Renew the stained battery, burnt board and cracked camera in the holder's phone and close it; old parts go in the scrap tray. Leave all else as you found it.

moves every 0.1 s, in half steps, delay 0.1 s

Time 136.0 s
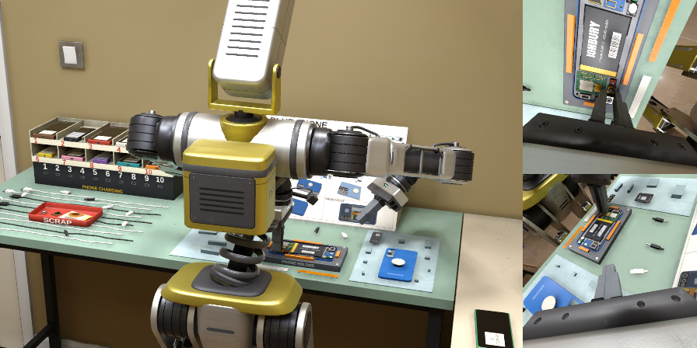C519 R568696712429564472463500593000e613638659 L514707691500600500472500404013e447656719

hold
L500500500500498500510
L500500500500498500505
hold
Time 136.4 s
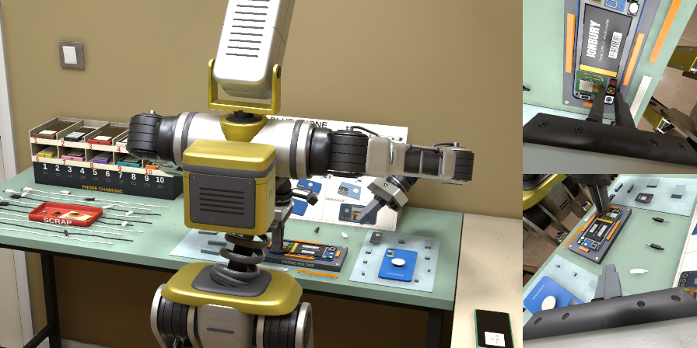C519 R568696712429564472463500593000e613638659 L514708691500600500473500404021e447656719

hold
hold
L500494500
L500488500
L500490500
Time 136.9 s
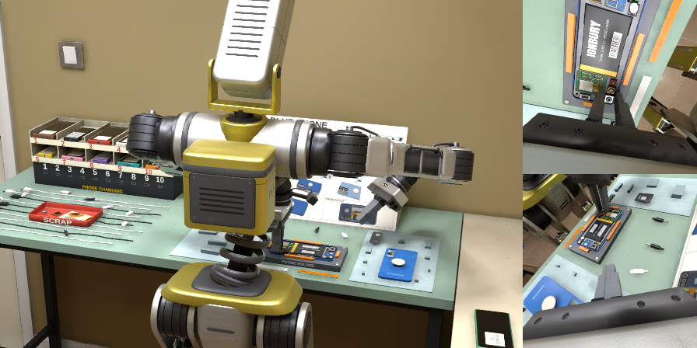C519 R568696712429564472463500593000e613638659 L514707691500600500473500404018e448655719

L498494500500500500482
L492498501
L487500504
L490506504
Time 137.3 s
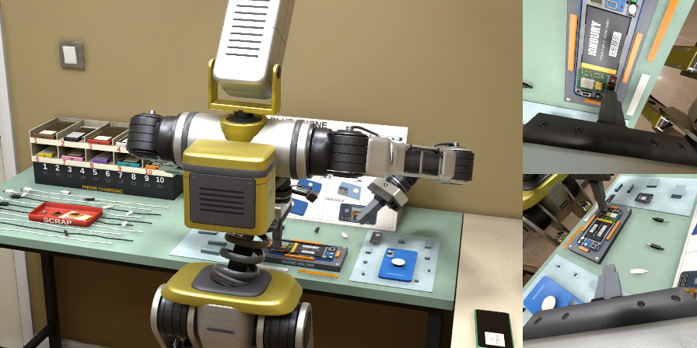C519 R568696712429564472463500593000e613638659 L513706692500600500473500404000e446655720

L496512501
L498514500
L500512500
L500514500
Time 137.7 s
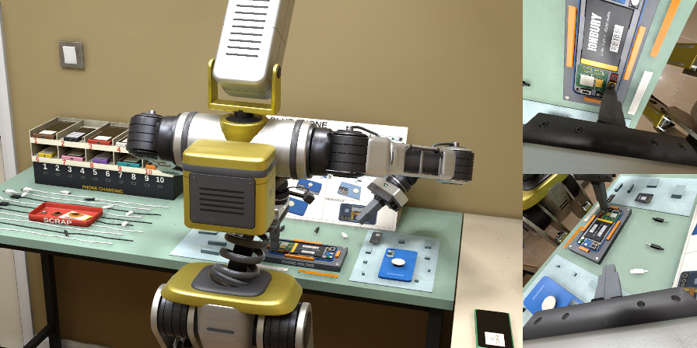C519 R568696712429564472463500593000e613638659 L512707692500600500473500404000e445655720

L500516500
hold
hold
L500500500
L500486498500500500526
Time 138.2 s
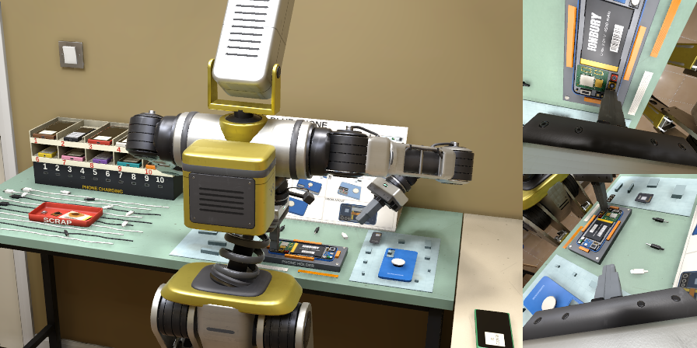C519 R568696712429564472463500593000e613638659 L512707692500600500473500404000e445655720

L496470489
L492464475
L488484455
L483508438
